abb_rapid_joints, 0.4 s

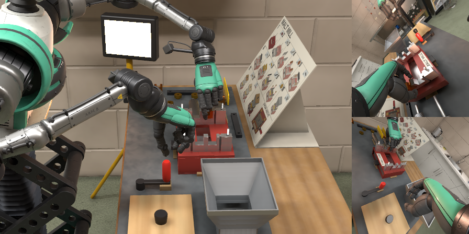R joints -26 82 43 132 88 -63 3, 415 -270 203, 0 0 -100, 82 57 0, 18, tips 15 31 124, 23 63 125, 6 64 125, -10 40 66, -21 39 60. L joints 101 44 -103 94 118 -48 -54, 518 70 113, 9 -1 -100, -1 100 -2, 22, tips 15 -21 124, 15 -72 126, 6 -43 73, -10 -40 63, -21 -39 58. Torso joints 216. Base. Camera 385 -1299 858, 3 87 -49, 100 -4 0
T_ROB_R: MoveAbsJ [-25.8,82.2,42.5,132.1,88.5,-62.9,3.0], vmax, fine, tool0;
T_ROB_R: g_MoveTo 17.8;
T_ROB_R: Set_thumb [15.2,30.8,124.3];
T_ROB_R: Set_index [23.4,63.4,125.0];
T_ROB_R: Set_middle [5.7,63.7,125.0];
T_ROB_R: Set_ring [-10.1,40.2,65.9];
T_ROB_R: Set_little [-21.1,38.8,59.5];
T_ROB_L: MoveAbsJ [101.5,44.2,-103.4,94.4,117.7,-47.9,-53.9], vmax, fine, tool0;
T_ROB_L: g_MoveTo 21.5;
T_ROB_L: Set_thumb [14.8,-21.2,124.1];
T_ROB_L: Set_index [15.2,-72.3,125.6];
T_ROB_L: Set_middle [6.0,-43.2,73.1];
T_ROB_L: Set_ring [-9.7,-40.3,63.2];
T_ROB_L: Set_little [-21.2,-39.0,57.9];
Set_torso [215.6];
Set_base [0.0,0.0,0.0];

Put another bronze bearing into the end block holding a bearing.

T_ROB_R: g_MoveTo 18.3;
T_ROB_R: Set_thumb [15.2,31.3,124.3];
T_ROB_R: Set_ring [-10.2,40.2,66.0];
T_ROB_R: Set_little [-21.6,38.7,59.9];
T_ROB_L: MoveAbsJ [102.0,44.6,-103.1,94.9,117.7,-48.5,-53.4], vmax, fine, tool0;
T_ROB_L: g_MoveTo 21.8;
T_ROB_L: Set_thumb [15.0,-21.1,124.1];
T_ROB_L: Set_index [15.2,-72.6,125.6];
T_ROB_L: Set_middle [5.9,-43.5,73.6];
T_ROB_L: Set_ring [-9.7,-40.3,66.3];
T_ROB_L: Set_little [-20.8,-38.8,59.2];
